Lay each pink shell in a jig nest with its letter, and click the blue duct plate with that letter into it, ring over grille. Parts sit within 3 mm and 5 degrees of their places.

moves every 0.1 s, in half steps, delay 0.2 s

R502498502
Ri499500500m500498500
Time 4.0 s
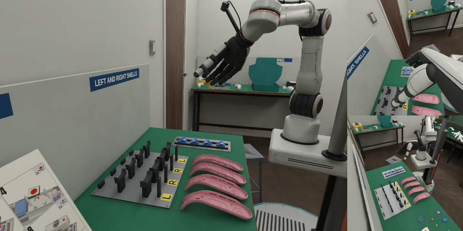C517 R529524466430570513533516593136t521485675i530648677m506649678r482650673l460647646e644473493

Ri497500500m500473498r500485502l500497502
Ri494500500m501437479r501441491l502469509
Ri493500499m502425446r502417458l509424494
Rm503448440r503433425l510416453
Rm502480460r502472437l506450436
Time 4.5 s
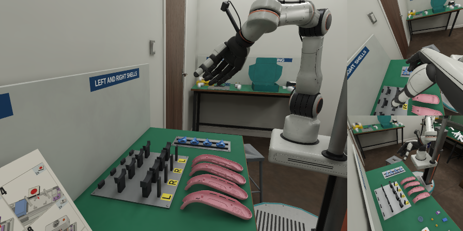C517 R529524466430570513533516593108t521484675i524647677m507581651r483585658l464604654e644473493

Rm501496486l501488454
Rm500499492l500502481
Rm500500493r500500497
Rm500500495l501501496 B499502500
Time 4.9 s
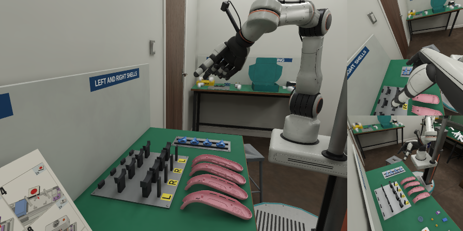C517 R529524466430570513533516593097t521484675i522643678m509562610r485557595l469554589e644473493

B496508500
B491515500
B486523500
B481530500
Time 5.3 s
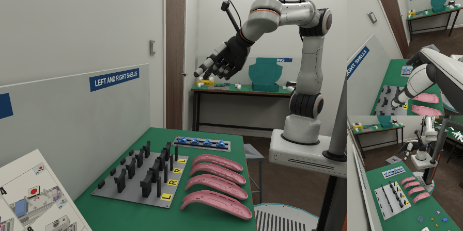C517 R529524463430570513533517593097t521484675i522643678m509562605r486557593l470555585e645473490

B478537500
B474543500
B472548500
B469552500
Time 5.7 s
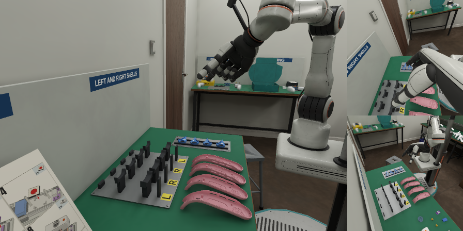C517 R531524445430570513533517593097t521484675i522643678m509562605r486557593l470555585e646473472

B467555500
B466558500
B465559500
B464560500
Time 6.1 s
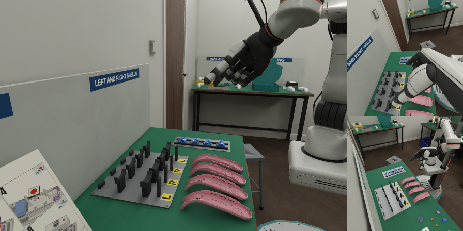C517 R534524417430570513533516593097t521484675i522643678m509562605r486557593l470555585e649473444

B464560500
B465558501
B467555501
B469552500
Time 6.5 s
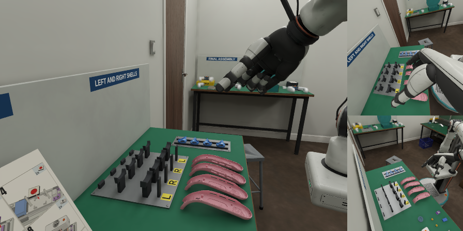C517 R536524387430570513533516593097t521484675i522643678m509562605r486557593l470555585e651473414

B472548500
B475542500
B478536500
B482530500
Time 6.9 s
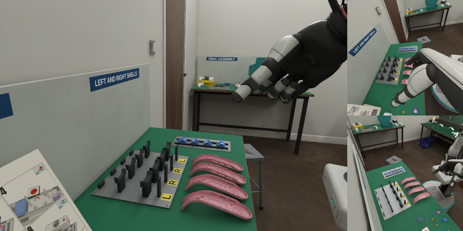C517 R538524362430570513533516593097t521484675i522643678m509562605r486557593l470555585e654473390

B487523500
B491516500
R499500504 B495508500
hold
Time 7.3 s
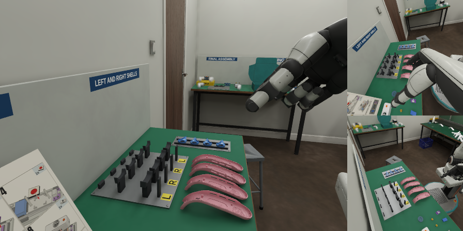C517 R540524350430570513533516593097t521484675i522643678m509562605r486557593l470555585e655473377

hold
hold
hold
hold
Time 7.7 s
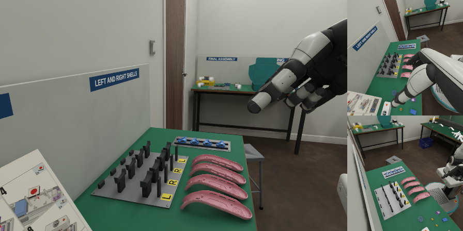C517 R540524350430570513533516593097t521484675i522643678m509562605r486557593l470555585e655473377

hold
R501500506i500501500
R494502525502500500500t500506501i500496500
R486504548506500503500t500511501i500490500
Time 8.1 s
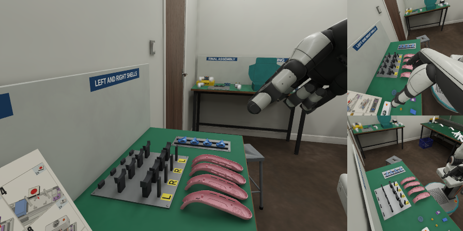C517 R540524350430570513533516593097t521484675i522643678m509562605r486557593l470555585e655473377

R480510576508498503500t500514501i500488500
R477514596510498504500t500513500i500489500
R478514604512498504500t500513500i500489500
R482516604512498502500t500512500i500489500
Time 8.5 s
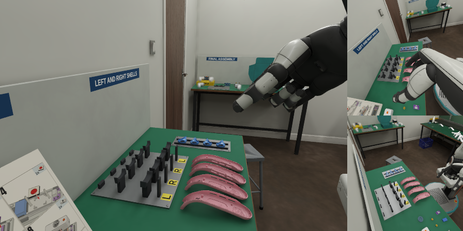C517 R535526365428568516532512594074t522500677i522629678m509562605r486557593l470555585e658472381

R487518607512498502500t500512500i500489500
R493520608510498502500t500511500i500489500
R497522607510498500500t500510500i500489500
R501524608510498500500t500510500i500495500
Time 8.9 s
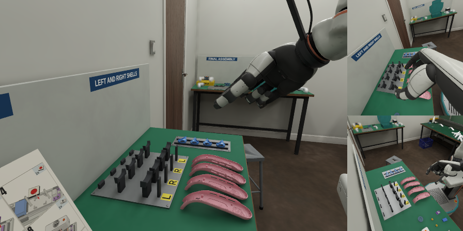C517 R531530387427566519529505596051t522516677i522614678m509562605r486557593l470555585e663471386

R508526606508498499500t500502500i500496500
R512528605507498497500t501516498i501481497m500500497r500501498l501501497
R518532606507498497500t500502500i500499500m500500501r500501500l501500500
R522534603507498497500i499505500m500500501r500500501
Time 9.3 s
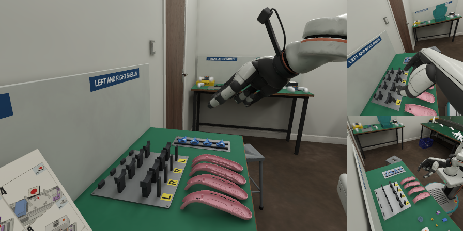C517 R532537410428566520526500597035t522526676i522603678m509562604r486557593l470556584e670471388

R527536601505498497500
R531538598503496496500
R538542595503496494500
R542544594501498494500
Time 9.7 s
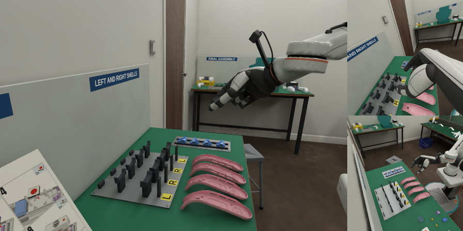C517 R537545432428567519522497597038t522526677i521607678m509562605r486557594l470555585e676471388

R547546590499498494500
R548546580499498496500
R543538561499498496500
R532528541498498498500
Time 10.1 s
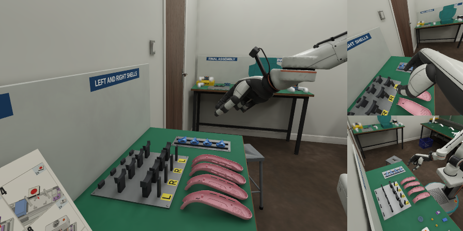C517 R546555450430570515519497598038t522526677i521608678m509562605r486557594l470555585e679472385

R517512521
R507504507500502498500
hold
hold
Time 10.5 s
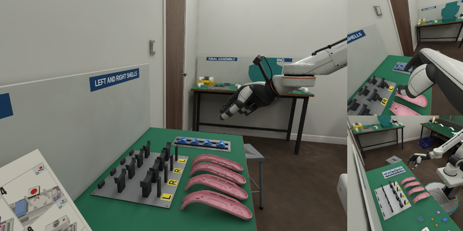C517 R550559456431571513517498598038t522526677i521608678m509562605r486557594l470555585e680472384

hold
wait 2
R502496502
hold
hold
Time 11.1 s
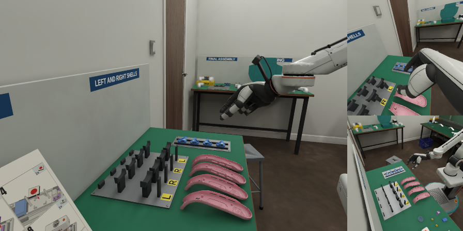C517 R550559456432572514518498598038t522526677i521608678m509562605r486557594l470555585e680472384

R500500500
hold
R500502500
R502510500e500512500
R502524500e502526500
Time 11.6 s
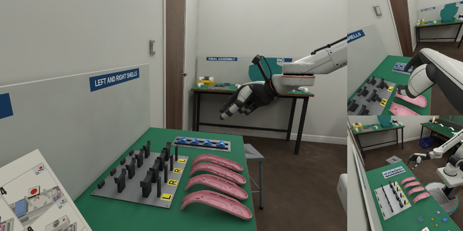C517 R550559456431571514518498598038t522526677i521608678m509562605r486557594l470555585e680472384

R502536500e500538500
R500544500e498540502
R500550500e494540501
R500546500e496540501
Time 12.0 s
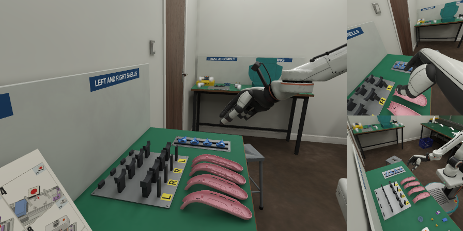C517 R550567456432572514518498598038t522526677i521608678m509562605r486557594l470555585e679479384

R502542500e500540500
R502540500e500542500
R502540502e500542500
R502540502e500542500
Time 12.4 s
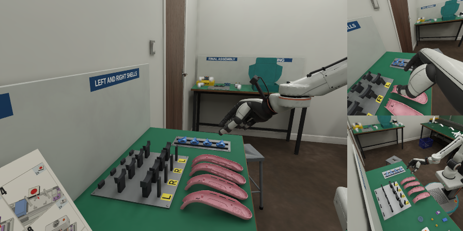C517 R550577456431571514518498598038t522526677i521608678m509562605r486557594l470555585e679488384

R502540500e500542500
R500538500e500540500
R500538500e500540500
R500538500e502540500
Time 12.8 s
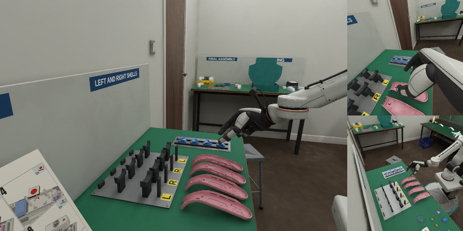C517 R550586456431571514518498598038t522526677i521608678m509562605r486557594l470555585e679497384

R502540500e500542500
R502538500e502542500
R502538500e502542500
R500534500e504542499
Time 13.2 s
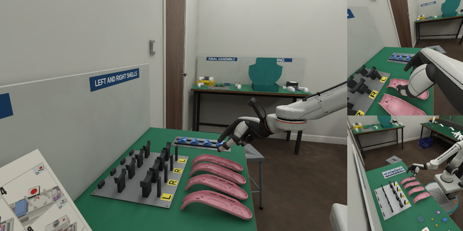C517 R550594456432571514518498598038t522526677i521608678m509562605r486557594l470555585e679506384

R500522500e506536499
hold
R500500500
hold
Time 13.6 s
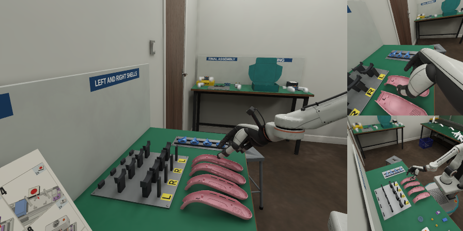C517 R550599456431571514518498598038t522526677i521608678m509562605r486557594l470555585e680513384

hold
R502500500
hold
R498508500
R496518497
R496526497502500500500
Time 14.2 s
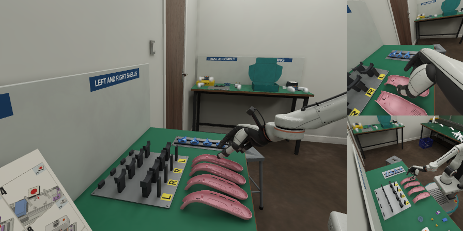C517 R550599456431571514518498598038t522526677i521608678m509562605r486557594l470555585e679512384

R500528500
R502528500500500500500
R502526500
R500520500
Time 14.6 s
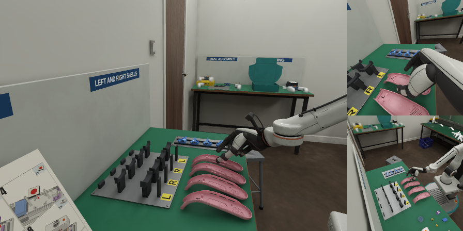C517 R549605455432571515518497598038t522526677i521608678m509562605r486557594l470555585e676512385

R500514500
R502506500
hold
hold
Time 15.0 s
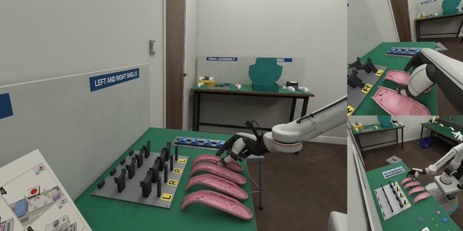C517 R549609455432571514518497598038t522526677i521608678m509562605r486557594l470555585e674512386

hold
Rt500506500i500496500
hold
Rt500505500i500496500
Rt500504500i500496500
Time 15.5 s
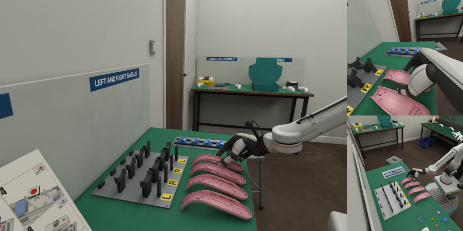C517 R549609455432571514518497598032t522530677i521605678m509562605r486557594l470555585e674512386

Rt500504500i500496500
Rt500501500i500499500
Rt500504499i500496499m500500498r500501498l500500498
Rt500506499i500493499m500499495r500500496l501500496
Rr500500496
Rt501507499i501493499m500500495r500500496l501501496
